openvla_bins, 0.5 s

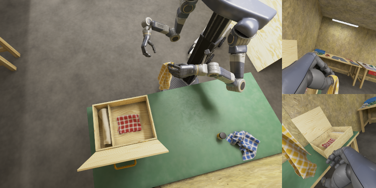R 86 -313 1171, 58 79 21, -74 62 -25, 36, tips 15 22 124, 21 73 125, 4 72 125, -13 73 122, -28 74 109. L 176 -170 904, -74 -32 60, 68 -40 62, 0, tips 15 -38 125, 21 -49 125, 5 -49 126, -12 -47 122, -27 -49 109. Base. Camera 2060, 0 -39 -92

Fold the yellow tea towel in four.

128 128 128 128 128 128 95 128 128 128 128 128 128 128 128 128 128 128 128 128 128 128 128 128 128 128 128 128 0 128 128 128 128 128 128 128 128 128 128 128 128 128 128 128 126 130 125
